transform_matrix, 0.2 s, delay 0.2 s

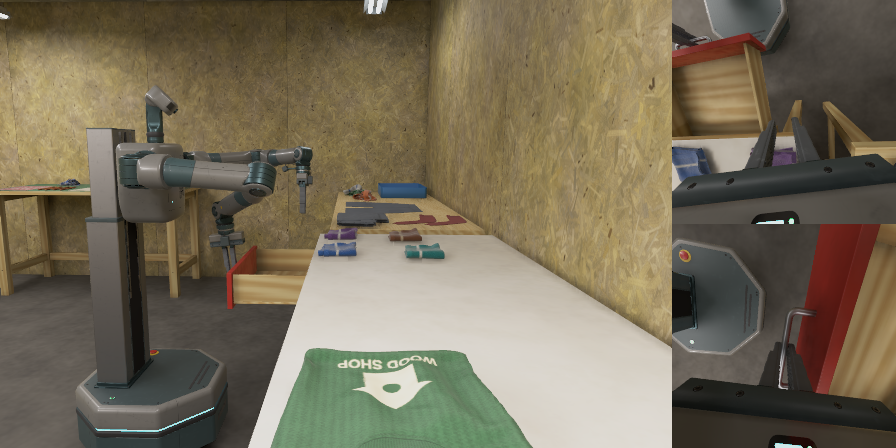R 344 -23 700, 11 0 -99, 99 -1 11, 12. L 601 304 911, 0 -18 -98, 0 98 -18, 29. Base. Camera 777 -1892 1206, -1 99 -16, 100 1 0
right matrix: 0.009 0.994 0.110 0.344 1.000 -0.009 -0.003 -0.023 -0.002 0.110 -0.994 0.700; gripper: 0.012
left matrix: -1.000 0.001 0.001 0.601 0.001 0.985 -0.175 0.304 -0.001 -0.175 -0.985 0.911; gripper: 0.029
base: 0.000 0.000 0.000

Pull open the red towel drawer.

right matrix: 0.009 0.995 0.099 0.345 1.000 -0.008 -0.006 -0.023 -0.006 0.099 -0.995 0.699; gripper: 0.026
left matrix: -1.000 0.001 0.002 0.599 0.001 0.984 -0.175 0.304 -0.003 -0.175 -0.984 0.911
base: -0.001 0.000 0.000
